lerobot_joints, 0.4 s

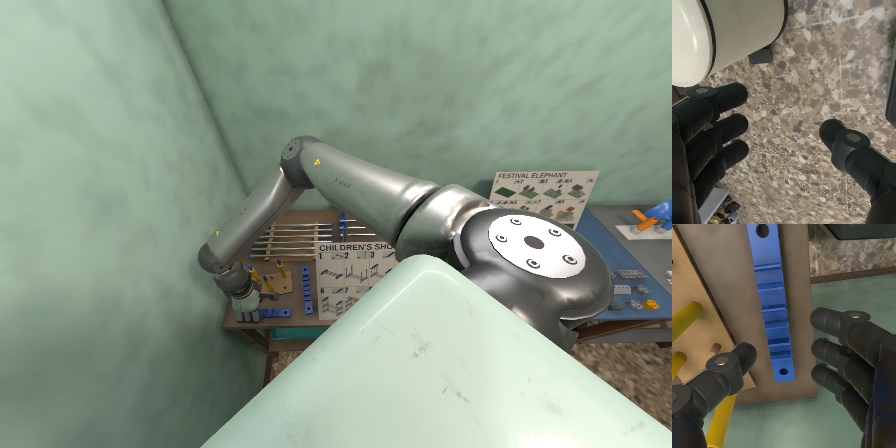R joints 83 6 -124 87 -55 -5 34, 456 -15 878, -1 1 -100, -73 68 2, 38, tips 0 -29 145, 23 27 147, 0 27 146, -23 27 147. L joints -8 12 -123 25 -12 -21 -108, -193 316 524, -32 25 -91, 50 -77 -39, 50, tips 0 34 145, 23 -33 147, 0 -33 147, -23 -33 147. Torso joints 896. Base. Head -41 52. Camera 110 -49 1616, 46 -41 -78, -66 -75 0
{"right_j1.pos": 82.9, "right_j2.pos": 6.0, "right_j3.pos": -123.6, "right_j4.pos": 87.0, "right_j5.pos": -54.8, "right_j6.pos": -4.8, "right_j7.pos": 34.3, "right_grip.pos": 30, "right_thumb_x.pos": 0.0, "right_thumb_y.pos": -28.5, "right_thumb_z.pos": 144.8, "right_index_x.pos": 23.0, "right_index_y.pos": 26.5, "right_index_z.pos": 146.6, "right_middle_x.pos": 0.0, "right_middle_y.pos": 27.0, "right_middle_z.pos": 146.5, "right_ring_x.pos": -23.0, "right_ring_y.pos": 26.9, "right_ring_z.pos": 146.7, "left_j1.pos": -7.6, "left_j2.pos": 11.6, "left_j3.pos": -123.1, "left_j4.pos": 24.8, "left_j5.pos": -12.2, "left_j6.pos": -20.8, "left_j7.pos": -107.8, "left_grip.pos": 40, "left_thumb_x.pos": 0.0, "left_thumb_y.pos": 34.5, "left_thumb_z.pos": 144.8, "left_index_x.pos": 23.0, "left_index_y.pos": -33.1, "left_index_z.pos": 146.6, "left_middle_x.pos": 0.0, "left_middle_y.pos": -33.1, "left_middle_z.pos": 146.6, "left_ring_x.pos": -23.0, "left_ring_y.pos": -33.1, "left_ring_z.pos": 146.6, "t1.pos": 896.1, "forward.pos": 0.0, "left.pos": 0.0, "turn_left.pos": 0.0, "pan.pos": -41.4, "tilt.pos": 51.6}

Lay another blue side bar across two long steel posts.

{"right_j1.pos": 79.7, "right_j2.pos": 4.7, "right_j3.pos": -125.2, "right_j4.pos": 82.6, "right_j5.pos": -52.4, "right_j6.pos": -5.3, "right_j7.pos": 30.5, "right_grip.pos": 30, "right_thumb_x.pos": 0.0, "right_thumb_y.pos": -28.4, "right_thumb_z.pos": 144.8, "right_index_x.pos": 23.0, "right_index_y.pos": 26.8, "right_index_z.pos": 146.7, "right_middle_x.pos": 0.0, "right_middle_y.pos": 26.7, "right_middle_z.pos": 146.6, "right_ring_x.pos": -23.0, "right_ring_y.pos": 27.0, "right_ring_z.pos": 146.9, "left_j1.pos": -7.6, "left_j2.pos": 11.6, "left_j3.pos": -123.1, "left_j4.pos": 24.7, "left_j5.pos": -12.2, "left_j6.pos": -20.8, "left_j7.pos": -107.8, "left_grip.pos": 40, "left_thumb_x.pos": 0.0, "left_thumb_y.pos": 34.8, "left_thumb_z.pos": 144.9, "left_index_x.pos": 23.0, "left_index_y.pos": -33.3, "left_index_z.pos": 146.7, "left_middle_x.pos": 0.0, "left_middle_y.pos": -33.3, "left_middle_z.pos": 146.7, "left_ring_x.pos": -23.0, "left_ring_y.pos": -33.3, "left_ring_z.pos": 146.7, "t1.pos": 896.2, "forward.pos": 0.0, "left.pos": -0.1, "turn_left.pos": 0.0, "pan.pos": -41.3, "tilt.pos": 51.6}
